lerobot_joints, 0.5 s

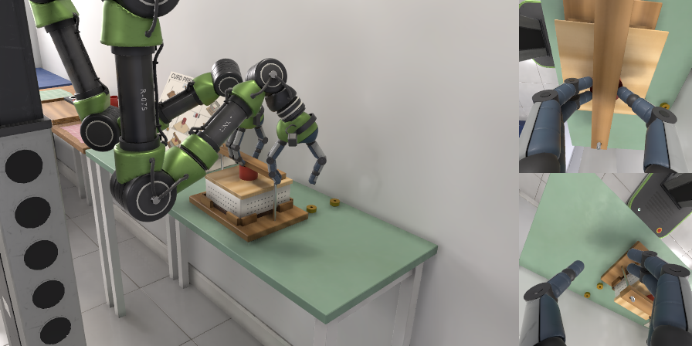R joints 4 -9 137 -26 -96 -147, 400 -292 201, 0 0 -100, -68 73 0, 62, tips 0 -40 145, 12 39 146, -12 39 146. L joints -41 9 111 -23 -88 -147, 456 -52 163, -3 0 -100, 100 -4 -3, 34, tips 0 25 145, 12 -25 146, -12 -25 146. Torso joints 657. Base. Camera -315 -993 631, 60 70 -39, 76 -65 1
{"right_j1.pos": 3.9, "right_j2.pos": -9.1, "right_j3.pos": 137.3, "right_j4.pos": -26.3, "right_j5.pos": -95.9, "right_j6.pos": -147.5, "right_grip.pos": 49, "right_thumb_x.pos": 0.0, "right_thumb_y.pos": -39.8, "right_thumb_z.pos": 144.9, "right_index_x.pos": 11.5, "right_index_y.pos": 38.8, "right_index_z.pos": 146.3, "right_middle_x.pos": -11.5, "right_middle_y.pos": 38.8, "right_middle_z.pos": 146.0, "left_j1.pos": -41.0, "left_j2.pos": 8.7, "left_j3.pos": 110.7, "left_j4.pos": -22.7, "left_j5.pos": -87.7, "left_j6.pos": -147.0, "left_grip.pos": 27, "left_thumb_x.pos": 0.0, "left_thumb_y.pos": 25.3, "left_thumb_z.pos": 144.6, "left_index_x.pos": 11.5, "left_index_y.pos": -25.5, "left_index_z.pos": 146.0, "left_middle_x.pos": -11.5, "left_middle_y.pos": -25.4, "left_middle_z.pos": 146.2, "t1.pos": 657.3, "forward.pos": 0.0, "left.pos": 0.0, "turn_left.pos": 0.0}

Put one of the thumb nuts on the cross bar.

{"right_j1.pos": 3.9, "right_j2.pos": -9.2, "right_j3.pos": 137.4, "right_j4.pos": -26.2, "right_j5.pos": -95.9, "right_j6.pos": -147.5, "right_grip.pos": 49, "right_thumb_x.pos": 0.0, "right_thumb_y.pos": -40.1, "right_thumb_z.pos": 145.0, "right_index_x.pos": 11.5, "right_index_y.pos": 39.1, "right_index_z.pos": 146.3, "right_middle_x.pos": -11.5, "right_middle_y.pos": 39.2, "right_middle_z.pos": 146.0, "left_j1.pos": -42.0, "left_j2.pos": 11.1, "left_j3.pos": 111.2, "left_j4.pos": -27.8, "left_j5.pos": -94.1, "left_j6.pos": -140.5, "left_grip.pos": 34, "left_thumb_x.pos": 0.0, "left_thumb_y.pos": 30.4, "left_thumb_z.pos": 145.6, "left_index_x.pos": 11.5, "left_index_y.pos": -28.7, "left_index_z.pos": 145.9, "left_middle_x.pos": -11.5, "left_middle_y.pos": -29.4, "left_middle_z.pos": 146.2, "t1.pos": 657.3, "forward.pos": 0.0, "left.pos": 0.1, "turn_left.pos": 0.0}
